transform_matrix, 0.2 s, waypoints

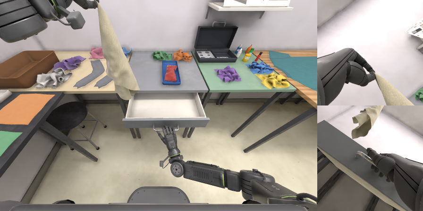R 449 -30 671, 88 27 -39, 37 11 92, 0, tips 54 80 67, 19 68 88, 4 70 93, -11 66 89, -27 58 77. L 539 170 1226, 83 -19 -53, -52 12 -85, 0, tips 12 -35 103, 14 -43 104, 5 -38 52, -9 -36 47, -18 -35 43. Base. Head 0 49. Camera 132 1 1268, 66 0 -75, 0 -100 0
right matrix: -0.290 0.373 0.881 0.449 0.957 0.112 0.268 -0.030 0.001 0.921 -0.389 0.671; gripper: 0.000; thumb: 0.054 0.080 0.067; index: 0.019 0.068 0.088; middle: 0.004 0.070 0.093; ring: -0.011 0.066 0.089; little: -0.027 0.058 0.077
left matrix: -0.227 -0.516 0.826 0.539 -0.974 0.121 -0.192 0.170 0.000 -0.848 -0.530 1.226; gripper: 0.000; thumb: 0.012 -0.035 0.103; index: 0.014 -0.043 0.104; middle: 0.005 -0.038 0.052; ring: -0.009 -0.036 0.047; little: -0.018 -0.035 0.043
base: 0.000 0.000 0.000
head: 0.001 0.852

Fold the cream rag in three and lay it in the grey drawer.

right matrix: -0.277 0.362 0.890 0.436 0.961 0.101 0.257 -0.030 0.003 0.927 -0.376 0.670; thumb: 0.053 0.081 0.067; index: 0.020 0.067 0.088; ring: -0.011 0.065 0.089; little: -0.026 0.054 0.076
left matrix: -0.227 -0.516 0.826 0.539 -0.974 0.121 -0.192 0.170 -0.001 -0.848 -0.530 1.226; thumb: 0.014 -0.044 0.099; index: 0.016 -0.034 0.100; little: -0.018 -0.034 0.043
